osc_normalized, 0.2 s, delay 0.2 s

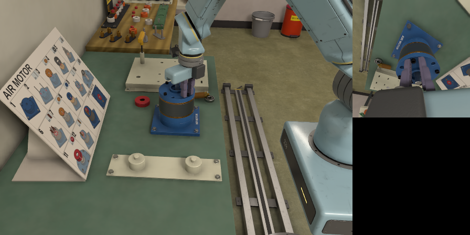R 457 -162 112, 0 0 -100, 72 69 0, 15. Base. Camera 463 624 574, 3 -81 -58, -100 -5 2

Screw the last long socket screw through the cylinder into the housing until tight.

[-0.001, -0.009, -0.005, -0.006, -0.002, 0.150, 0.59, 0.000, 0.000, 0.000]
